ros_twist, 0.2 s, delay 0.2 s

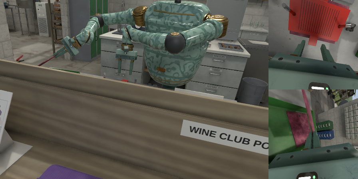R 536 -495 176, 67 -51 -53, 29 -48 83, 3. L 356 -116 133, 16 7 -98, 36 -93 -1, 55. Base. Camera 1197 553 527, -74 -52 -42, -60 80 7

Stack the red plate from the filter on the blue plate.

right_twist: {linear: {x: 0.011, y: -0.032, z: 0.005}, angular: {x: 0.02, y: 0.06, z: -0.08}}
right_gripper: {position: 0.000}
left_twist: {linear: {x: 0.000, y: 0.000, z: 0.000}, angular: {x: 0.00, y: 0.00, z: 0.00}}
left_gripper: {position: 0.055}
cmd_vel: {linear: {x: 0.000, y: 0.000}, angular: {z: 0.00}}
